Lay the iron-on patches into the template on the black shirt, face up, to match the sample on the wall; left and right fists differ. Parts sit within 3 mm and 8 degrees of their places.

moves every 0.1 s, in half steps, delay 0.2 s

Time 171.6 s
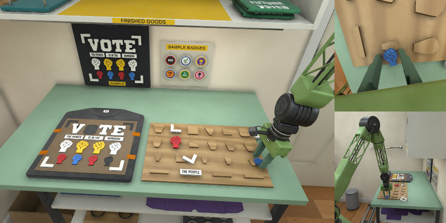C537 R584659384481598502488496599040e623488356

hold
R500500500501500498489
hold
hold
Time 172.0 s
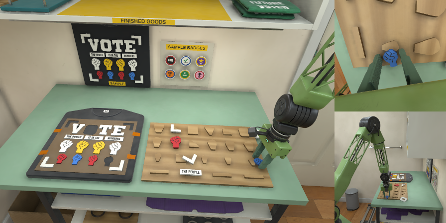C537 R584659384482598502488496599039e623488356

hold
hold
R499492502
R502484501
R502476501
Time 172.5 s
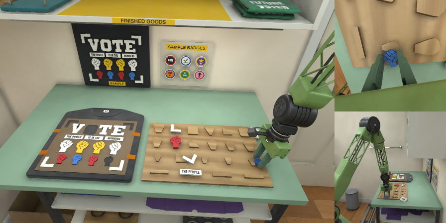C537 R584659384482598502488496599030e623488356

R500474500
R494476500
R490480499
R492490500
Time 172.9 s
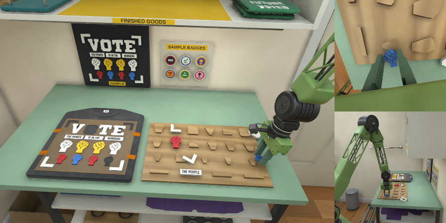C537 R584654384482598502488496599030e627484353

hold
hold
R500500500
R500498500500502500500
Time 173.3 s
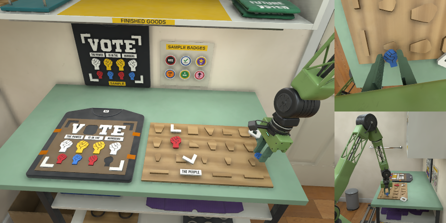C537 R583652384482598502488496599030e627484352

R491496501498508499500
R479494500496516499500
R462492501496522499500
R448490500496528499500
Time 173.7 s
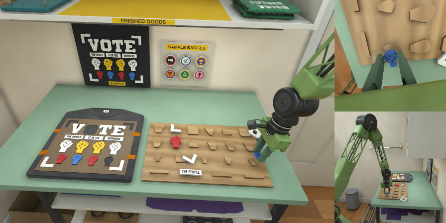C537 R582652384483598502492497600030e627484351

R431492499494530498500
R414494500494532498500
R401494501494534498500
R393496500495536496500
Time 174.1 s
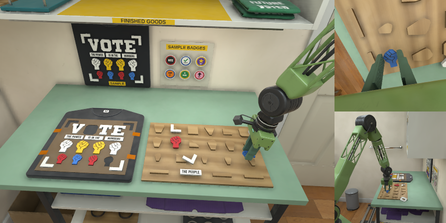C537 R567650384485599502516501599030e620486348

R389498501495538496500
R387500500494538498500
R389498499494538498500
R389500501494538498500
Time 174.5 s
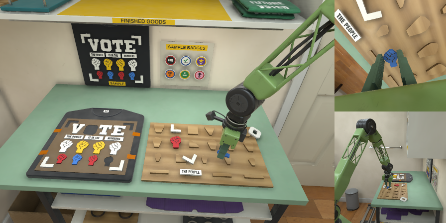C537 R543649384488599502542504591030e607492346

R387502500496538499500
R387500500496538499500
R387500500497538497500
R389502501497538497500
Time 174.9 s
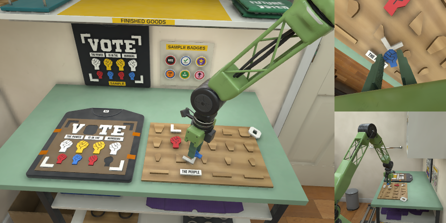C537 R519649384491600501566505575030e594501345

R389502501497538497500
R389500501496538499500
R389500501498538499500
R389500501499538497500
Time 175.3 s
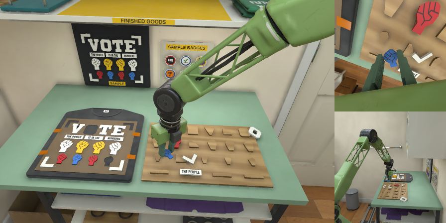C537 R495649384494600501584505554030e580513345

R387502500499538497500
R389508501499538497500
R393512500499536497500
R403518501499536497500
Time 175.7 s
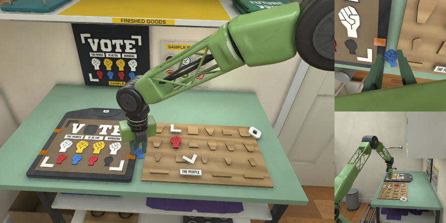C537 R471650384497600501596503528030e565528344

R420524502498536499500
R439524500498534499500
R458522500501528498500
R475516500501520498500
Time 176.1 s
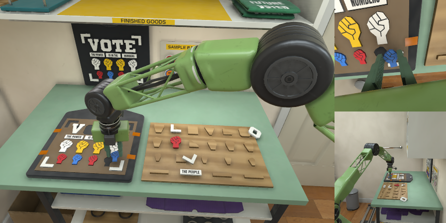C537 R454654384499600500600501501030e553546345

R487510500500512500500
R496504501
R498502499
hold
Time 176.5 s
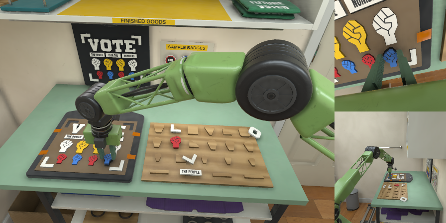C537 R450656384500600500600500491030e550551345

hold
R500504500
R499510502500502500500
R499512502
R500510500
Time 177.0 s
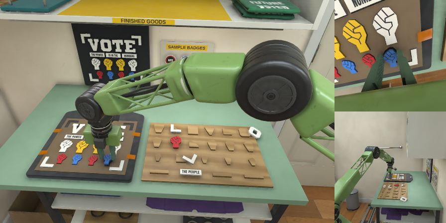C537 R450657384500600500600500491030e550552345

R500506500
R500504500
hold
hold
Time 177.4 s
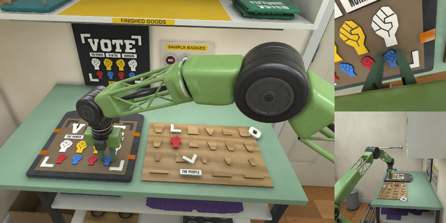C537 R450659385500600500600500490030e550552346

hold
R500500500500500500504
hold
R500498500
hold
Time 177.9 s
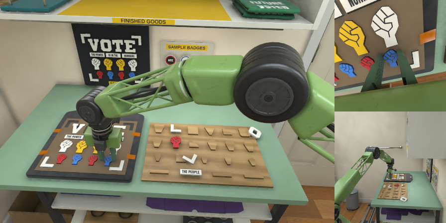C537 R450659385500600500600500490034e550552346

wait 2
R500488500
R502476501500498500500
R510466501499490502500
R523466501501482503515
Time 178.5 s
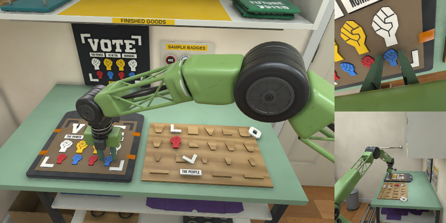C537 R450656385500600500600500491034e550551345

R542468500503474505500
R560474502504466508500
R580482504506462508500
R596488503506462506500
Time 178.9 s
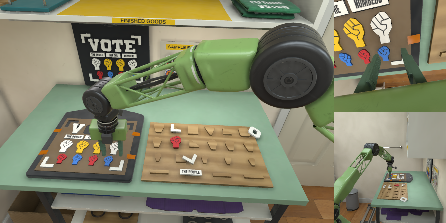C537 R458650385496600502599504510049e558538345

R601492500507462504500
R602498502507462504500
R602498502507462504500
R601498504507462504500
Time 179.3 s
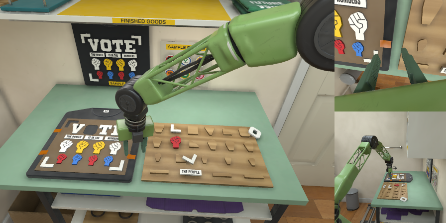C537 R476648385491599505594507534049e569524344

R602498502507462504500
R601500504509462505500
R602504502510462503500
R600510502510464503500
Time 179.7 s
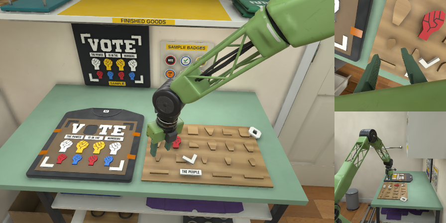C537 R501648386484598507578508563049e586507344

R589516503510464503500
R575520502510464503500
R558524503510466501500
R541524502510472501500
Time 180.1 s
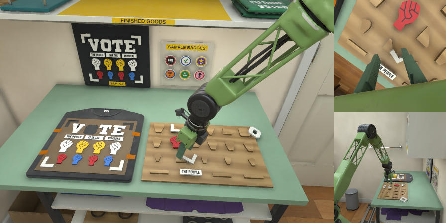C537 R520651387479597510557504582049e596499345

R525516500508480502500
R515510500504486501500
hold
hold
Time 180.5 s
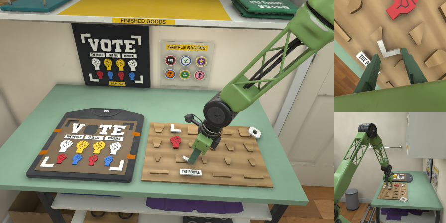C537 R526655387476596511543500590049e598498346

R500502500
hold
hold
R498506499
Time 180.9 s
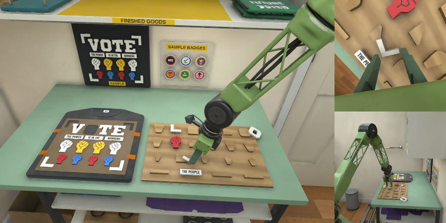C537 R527656387476596511543500591049e598499347

R496514501502500501500
R495518503
R497516501
R497512501
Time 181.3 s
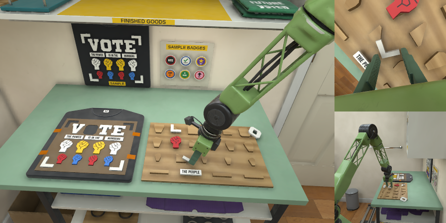C537 R526658387476596512543500591049e596500347

R497508501
hold
hold
R500500500500500500494
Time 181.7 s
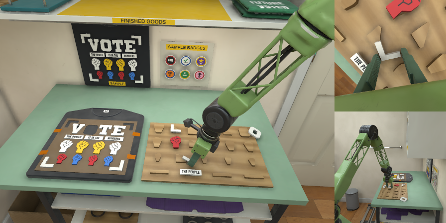C537 R526660388476596512543500590049e595501348

hold
hold
R500500500500500500497
hold
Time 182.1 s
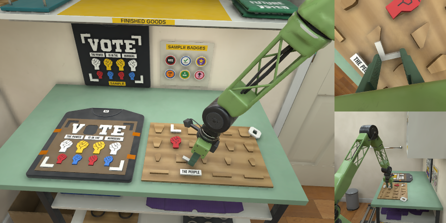C537 R526660388476596512543500590044e595501348

R500500500500500500490
hold
R500492500500500500504
R500482500
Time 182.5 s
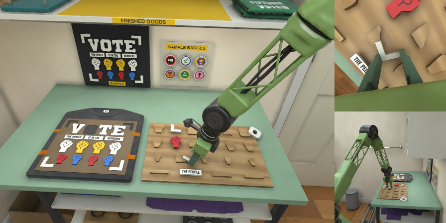C537 R526660388476596512543500590039e595501348

R500474500
R500474500
R495476503
R492480506
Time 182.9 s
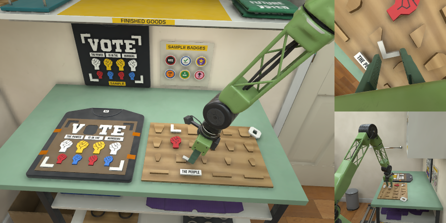C537 R526656388476596512543500591045e597500347

R492490506
R497498503500500500497
R500500500
hold
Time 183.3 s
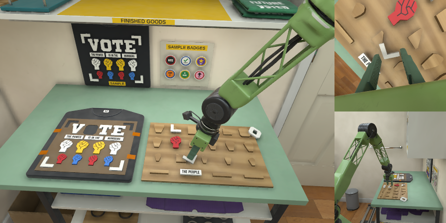C537 R524652388476596512543500590045e598498346

hold
hold
R500500500500500500506
hold
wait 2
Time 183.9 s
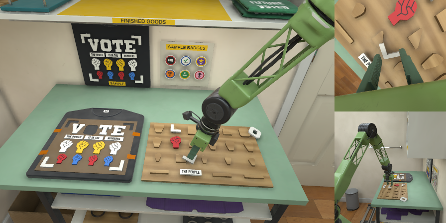C537 R524652388476596512543500590042e598498346

R503502499
R510508495
R515514492497502501500
R510516495
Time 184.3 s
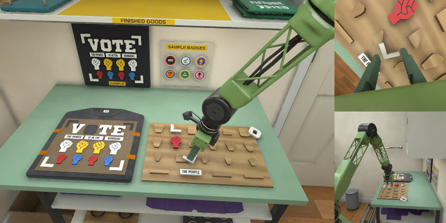C537 R525653388476596512543500590048e598498346

R503518499
R497520501
R496522501
R496518501
